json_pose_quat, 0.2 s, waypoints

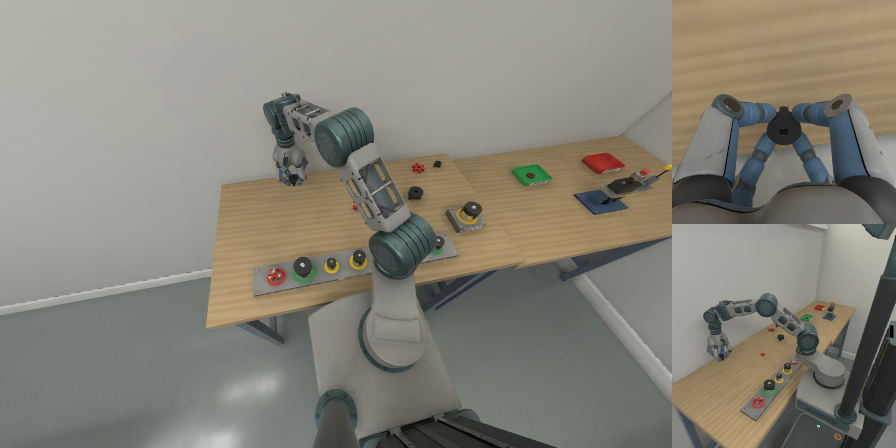R 655 173 68, 0 0 -100, 83 55 0, 33, tips 0 -26 156, 26 0 156, 0 26 157, -26 0 156. Base. Head -12 56. Camera 10 148 685, 54 -12 -83, -21 -98 0
{"arm": {"position": [0.655, 0.173, 0.068], "rotation": [0.001, 0.472, 0.881, 0.000], "gripper": 0.033, "thumb": [0.000, -0.026, 0.156], "index": [0.026, 0.000, 0.156], "middle": [0.000, 0.026, 0.157], "ring": [-0.026, 0.000, 0.156]}, "base": [0.000, 0.000, 0.000], "head": [-0.215, 0.979]}

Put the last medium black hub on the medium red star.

{"arm": {"position": [0.605, 0.187, 0.090], "rotation": [0.000, 0.479, 0.878, -0.002], "gripper": 0.018, "thumb": [0.000, -0.014, 0.151], "index": [0.010, 0.000, 0.149], "middle": [0.000, 0.008, 0.148], "ring": [-0.010, 0.000, 0.149]}, "head": [-0.212, 0.976]}
